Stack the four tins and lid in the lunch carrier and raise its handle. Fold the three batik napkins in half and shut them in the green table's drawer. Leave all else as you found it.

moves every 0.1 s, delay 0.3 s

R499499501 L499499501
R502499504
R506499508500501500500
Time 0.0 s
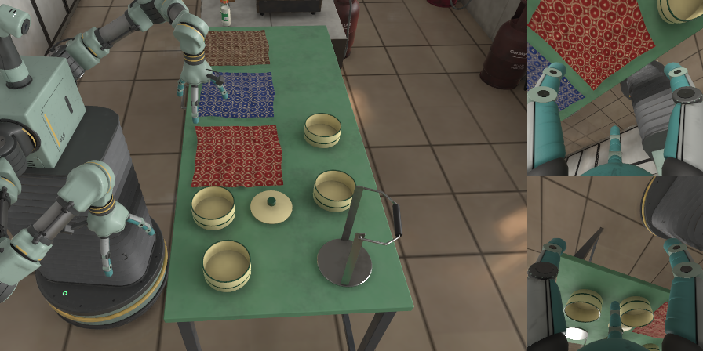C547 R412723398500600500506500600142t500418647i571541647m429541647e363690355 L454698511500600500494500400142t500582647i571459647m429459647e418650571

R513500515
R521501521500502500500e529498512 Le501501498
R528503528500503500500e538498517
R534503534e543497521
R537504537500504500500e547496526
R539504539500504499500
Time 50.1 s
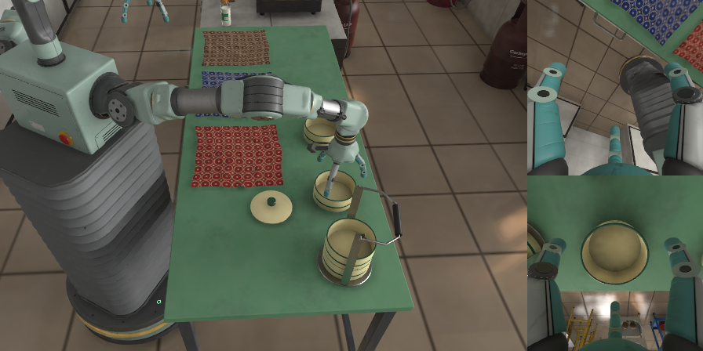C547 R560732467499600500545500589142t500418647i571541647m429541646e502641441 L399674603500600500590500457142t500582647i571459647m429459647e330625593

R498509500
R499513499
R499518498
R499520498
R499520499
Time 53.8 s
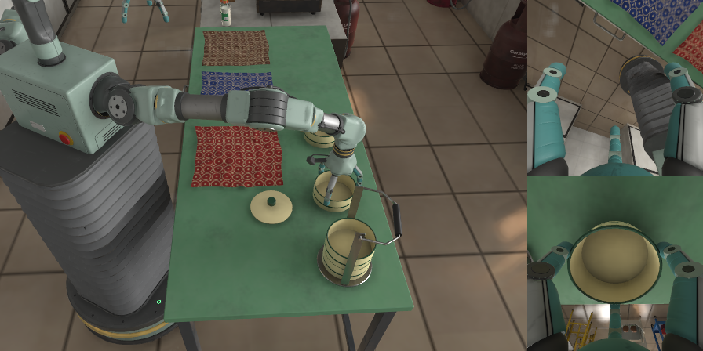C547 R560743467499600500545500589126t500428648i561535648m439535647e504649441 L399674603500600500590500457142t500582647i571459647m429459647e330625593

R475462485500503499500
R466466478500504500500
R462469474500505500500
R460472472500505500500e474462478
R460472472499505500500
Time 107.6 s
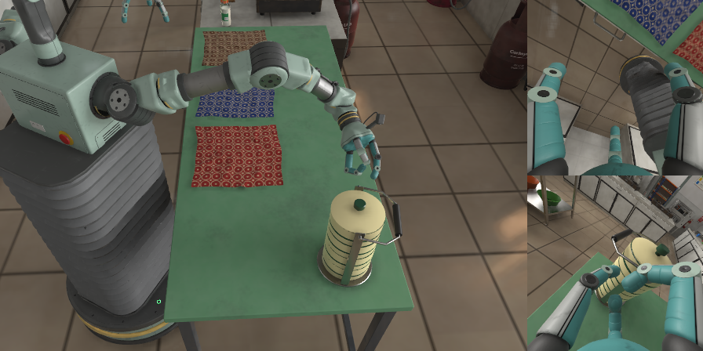C547 R576700437532528409406493465010t500500647i517509608m483510608e505640470 L399674603500600500590500457142t500582647i571459647m429459647e330625593

R500506493490497509500
R500503495493498506500
hold
hold
hold
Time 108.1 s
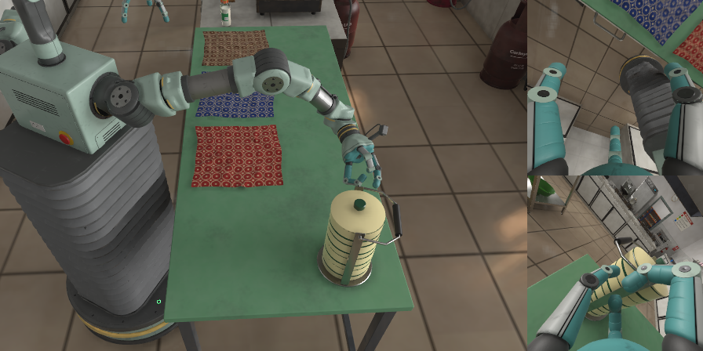C547 R577704433533517407411472463010t500500647i517509608m483510608e506647474 L399674603500600500590500457142t500582647i571459647m429459647e330625593

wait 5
R498498497
R498499495
R498500491
R497501488
R497501486e501503489
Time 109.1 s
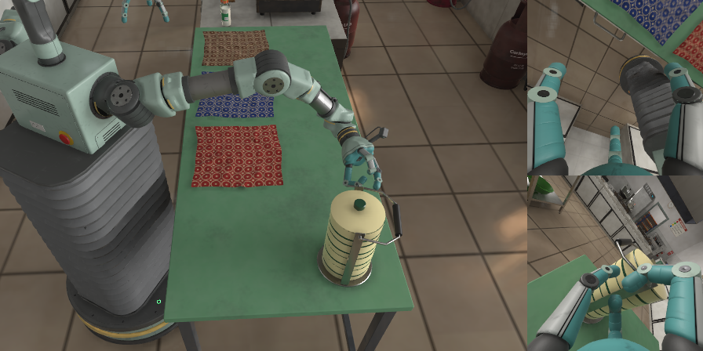C547 R577704433533516407412470463010t500500647i517509608m483510608e506647474 L399674603500600500590500457142t500582647i571459647m429459647e330625593

R496500485
R496499484
R496498485
R497498487
R497498490
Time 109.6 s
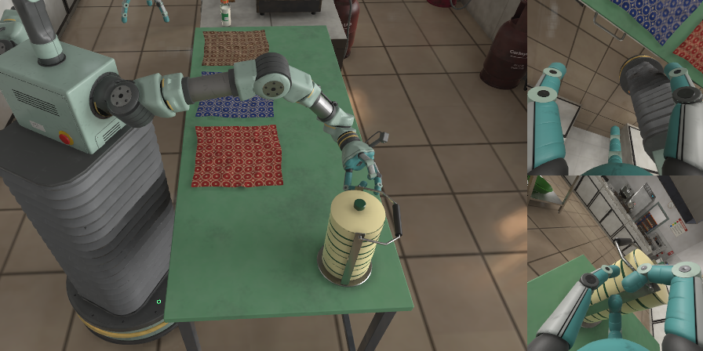C547 R577705428533516407412470463010t500500647i517509608m483510608e507647470 L399674603500600500590500457142t500582647i571459647m429459647e330625593

hold
hold
hold
hold
R498497499
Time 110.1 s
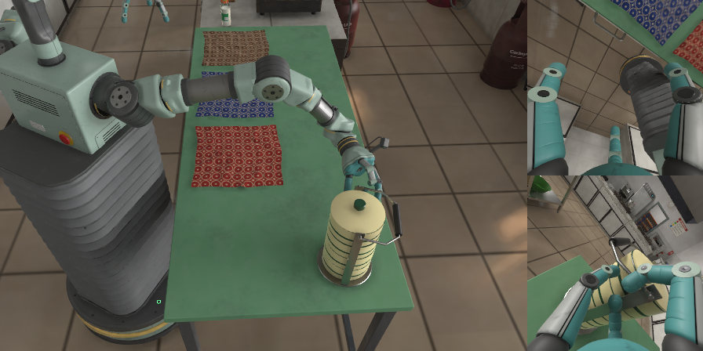C547 R577705424533516407412470463010t500500647i517509608m483510608e507647467 L399674603500600500590500457142t500582647i571459647m429459647e330625593

R498495499
R498494499
R499492499
R499491499
R499491499
R500491499
R500491499
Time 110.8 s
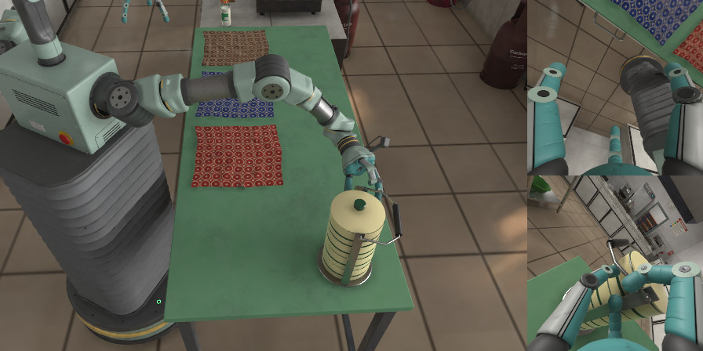C547 R577703424533516407412470463010t500500647i517509608m483510608e506645467 L399674603500600500590500457142t500582647i571459647m429459647e330625593

R500490499500500500500
R500490499
R499490499
R499490499
R499490499
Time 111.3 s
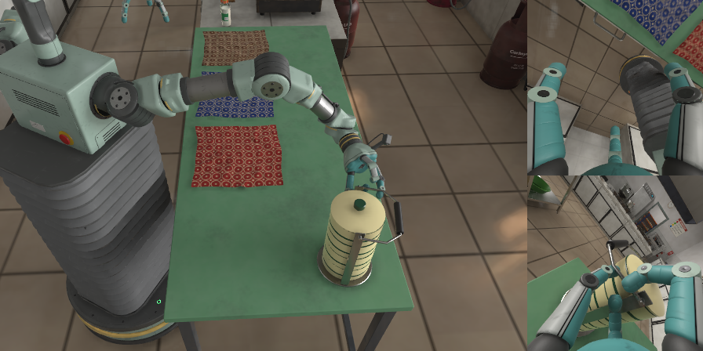C547 R577701424533516407412470463010t500500647i517509608m483510608e506644467 L399674603500600500590500457142t500582647i571459647m429459647e330625593

R499491499
R499491500
R498491500
R498490500
R497490499
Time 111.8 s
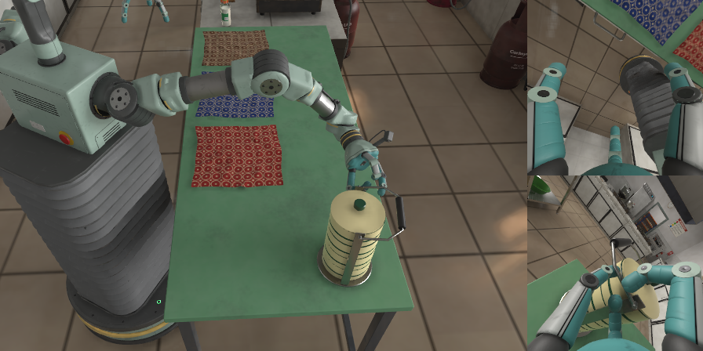C547 R578698423533516407412470463010t500500647i517509608m483510608e506642467 L399674603500600500590500457142t500582647i571459647m429459647e330625593

R497490500
R496491500
R497491500t500500499
R497492500
R497493500t500501499
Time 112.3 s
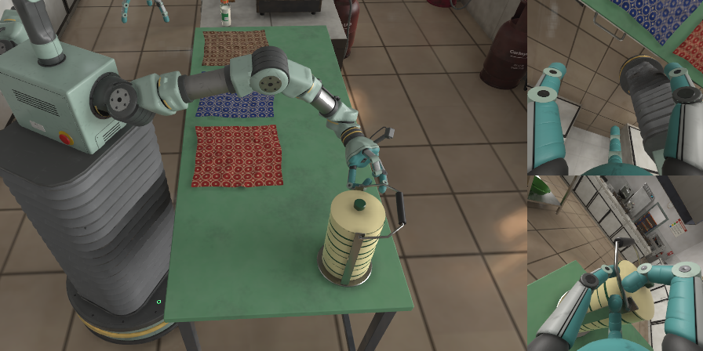C547 R577695424533516407412470463010t500500647i517509608m483510608e505639467 L399674603500600500590500457142t500582647i571459647m429459647e330625593

hold
hold
hold
Rt500502500
R498496500
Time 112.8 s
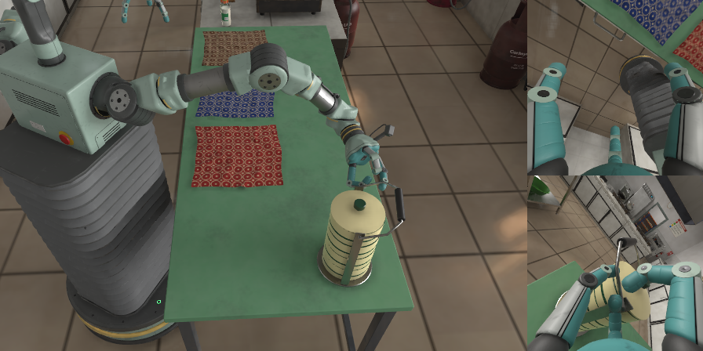C547 R577694424533516407412470464010t500499647i517509608m483510608e504638467 L399674603500600500590500457142t500582647i571459647m429459647e330625593

R497495500
R496493500
R495492500
R495492500
R495491500t500501499
R495491500
R494491500m501501501
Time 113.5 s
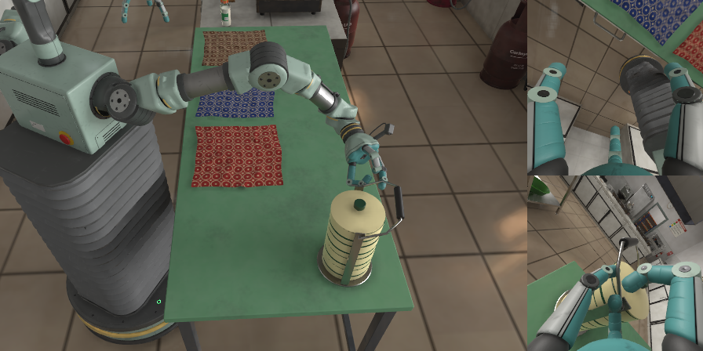C547 R577692424533516407412470463010t500500647i517509608m483509608e504636467 L399674603500600500590500457142t500582647i571459647m429459647e329625593

R494492500
R494493500t500502499
R494493500
R494493500
R494493500m499500500
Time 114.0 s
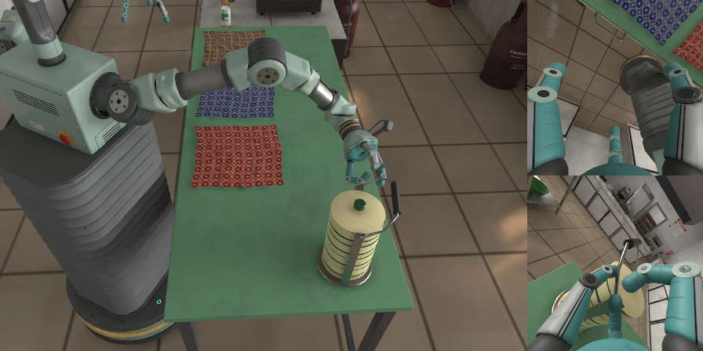C547 R575690424533516407412470464010t500500647i517509608m484510608e503634467 L399674603500600500590500457142t500582647i571459647m429459647e329625593

R494493500
R494493500
R494494500
R495495500
hold
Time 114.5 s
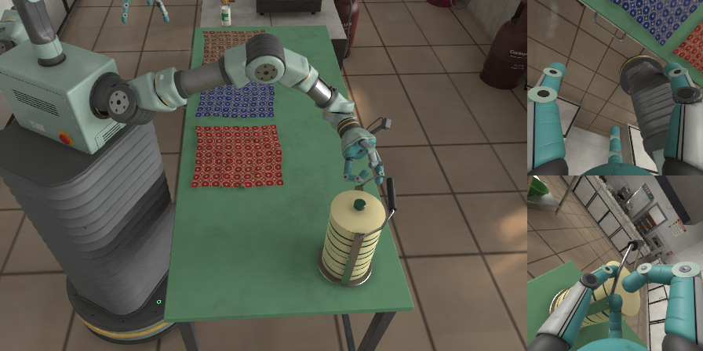C547 R573688424533516407412470463010t500500647i517509608m483510609e502631466 L399674603500600500590500457142t500582647i571459647m429459647e330625593

hold
Rt500501498
hold
hold
Rt500502499
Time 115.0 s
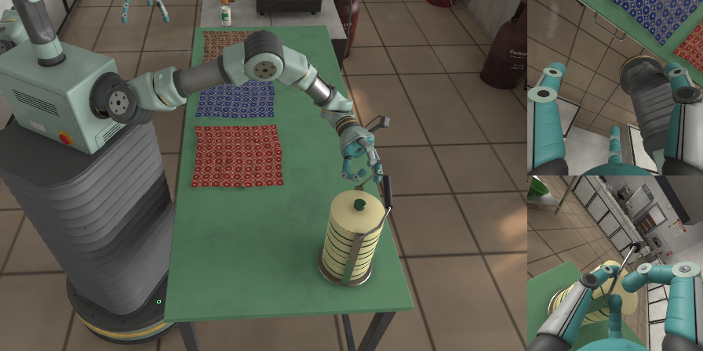C547 R573687424533516407412470464010t500500646i517509608m483510609e501630466 L399674603500600500590500457142t500582647i571459647m429459647e330625593

R497497500
R496496501
R495495501t500502500
R494495501
R493495500
R492495500
R493495500
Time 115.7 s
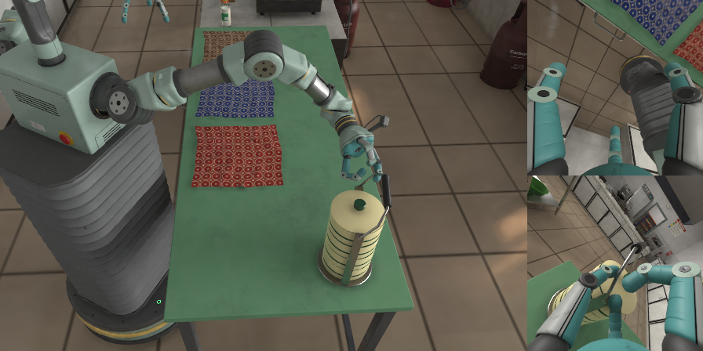C547 R572687424533516407412470463010t500500647i517509608m483510609e501629466 L399674603500600500590500457142t500582647i571459647m429459647e330625593

R493495500
R493495500
R492495500
R492495500
R492496500
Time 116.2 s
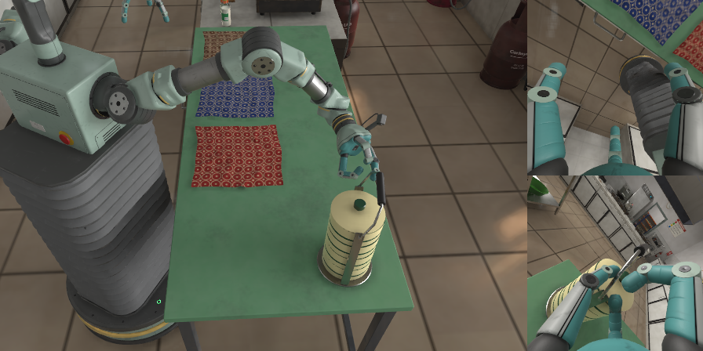C547 R570686425533516407412470463010t500500647i517509608m483510609e500627466 L399674603500600500590500457142t500582647i571459647m429459647e330625593

R493496500
R493496500
R494497500
R495497500
hold
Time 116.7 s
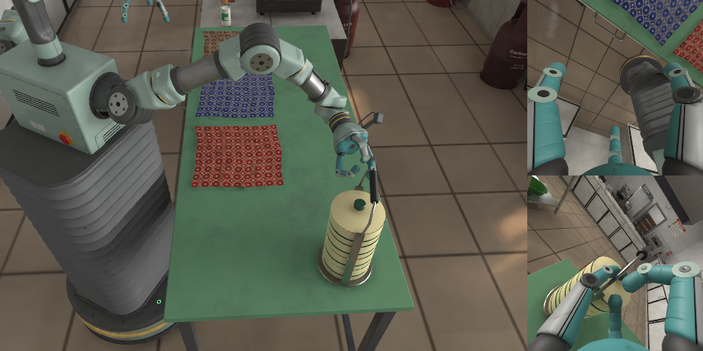C547 R568685425533516407412470463010t500500647i517509608m483510609e499625466 L399674603500600500590500457142t500582647i571459647m429459647e330625593

Rt500501499
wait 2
R497498500
R497499500
R496499500
R496499500
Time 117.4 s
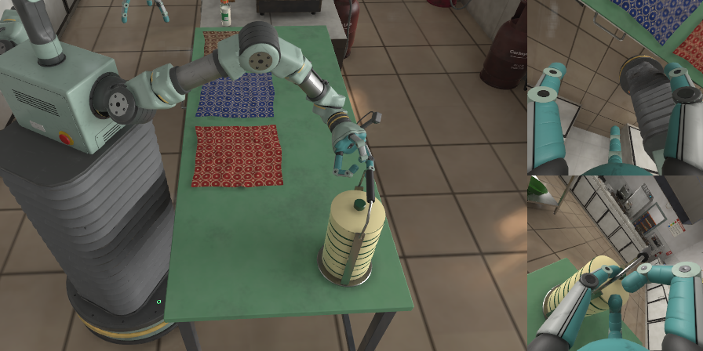C547 R567684425533516407412470464010t500500646i517509608m483510609e499624466 L399674603500600500590500457142t500582647i571459647m429459647e330625593

R496499500499500500500
R496499500
hold
hold
hold
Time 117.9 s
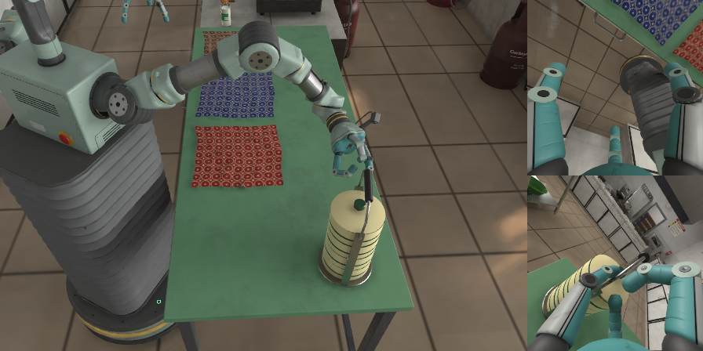C547 R566685425533516407412470464010t500500646i517509608m483510609e499624467 L399674603500600500590500457142t500582647i571459647m429459647e330625593

R500498502t500501500
R503498504
R506498510
R507497515
R506497519
R505496521t500499500
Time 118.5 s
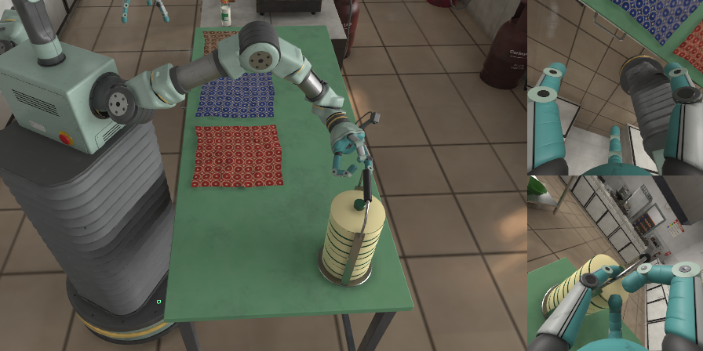C547 R567685426533515407412469464011t500501647i517509608m483510609e499625468 L399674603500600500590500457142t500582647i571459647m429459647e330625593

R505496522
R505496523
R504497522
R504496521
R503497517
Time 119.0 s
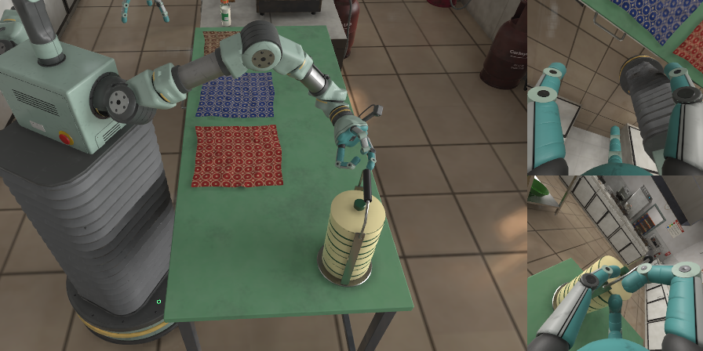C547 R570684435533515407412469464010t500500646i517509608m483510609e500628474 L399674603500600500590500457142t500582647i571459647m429459647e330625593

R502497513
R500497507
R499497503
hold
hold
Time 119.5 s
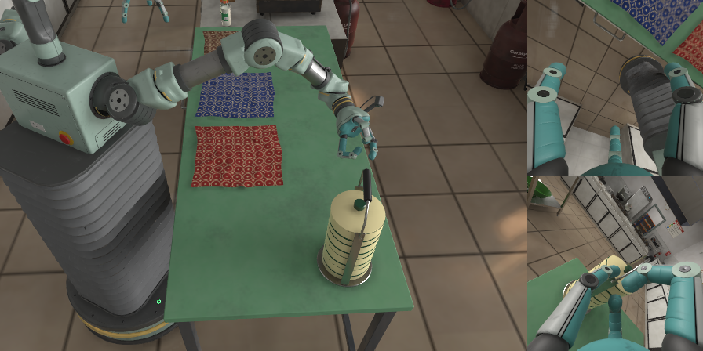C547 R572684442533515407412469464010t500500646i517509608m483510609e500629479 L399674603500600500590500457142t500582647i571459647m429459647e330625593

R497499502503501499500e502502498
R496499504505502497500
R494499507509504495500
R493500509512506493500
R491500512516507492500
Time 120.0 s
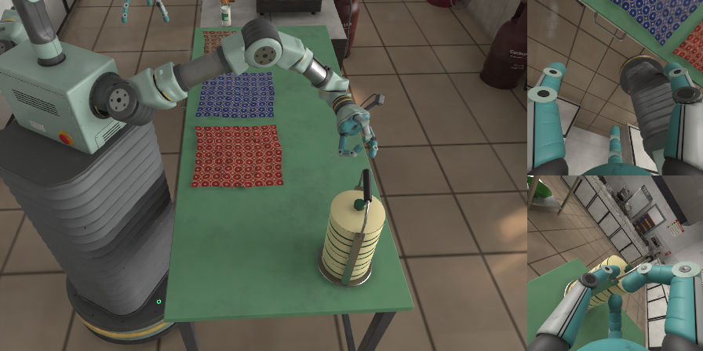C547 R571684443532518407411472464010t500500646i517509608m483510609e500629478 L399674603500600500590500457142t500582647i571459647m429459647e330625593

R490500514518509490500
R489500516520509490500
R489501516520510489500
R489501516520509489500
R489501516520509489500
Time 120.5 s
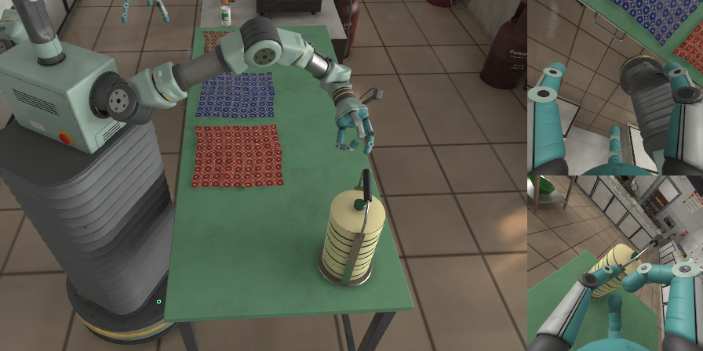C547 R569685448526533409406488469010t500500646i517509608m483510609e499626475 L399674603500600500590500457142t500582647i571459647m429459647e330625594

R488501516520509489500
R488501516521510489500
R488501515521510489500
R489501515521510489500
R488501515520509489500e499499475
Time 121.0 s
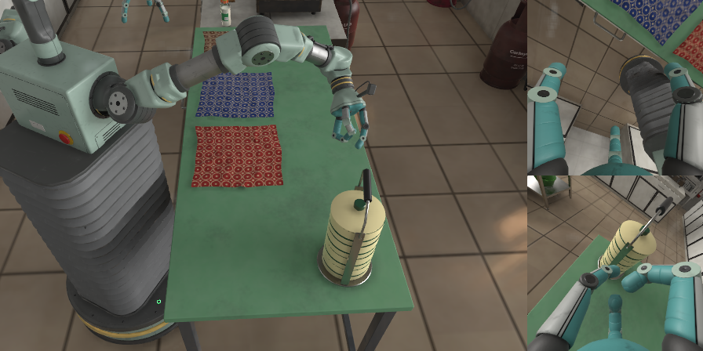C547 R565687455522554419402510481010t500500646i517509608m483510609e498622469 L399674603500600500590500457142t500582647i571459647m429459647e330625593

R487502515520510490500
R484504514519511491500
R481505512519512492500
R477508510518514494500
R473510509518516496500
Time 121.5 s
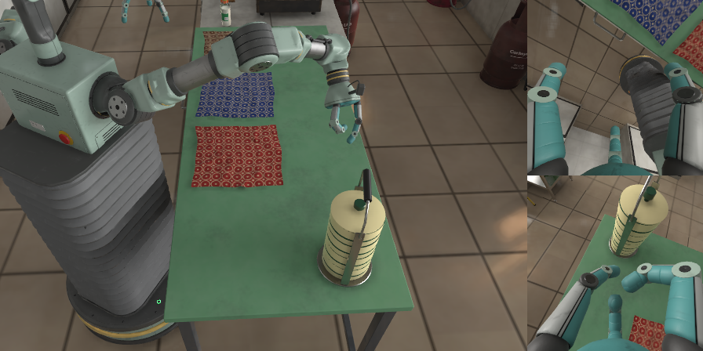C547 R560689462520574435404528502010t500500646i517509608m483510609e497621458 L399674603500600500590500457142t500582647i571459647m429459647e330625593

R470512507517518498500
R469513506517518499500
R468513506517518499500
R467513506517518499500
R467514506517518499500
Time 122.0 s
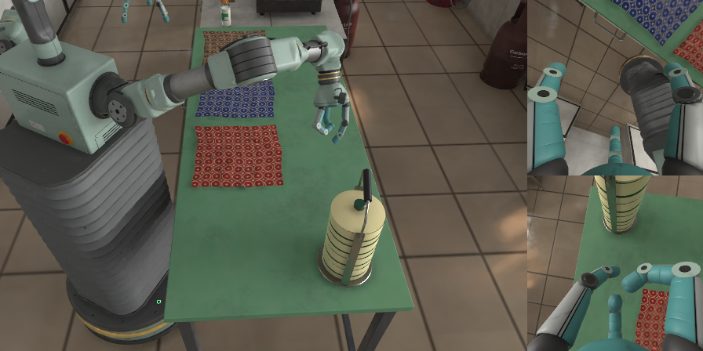C547 R549694466511587452409529531010t500500646i517509608m483510609e496623446 L399674603500600500590500457142t500582647i571459647m429459647e330625593

R467514506517518499500
R467514506517518499500
R467514506517518499500
R467514506516518499500
R467514506516518499500
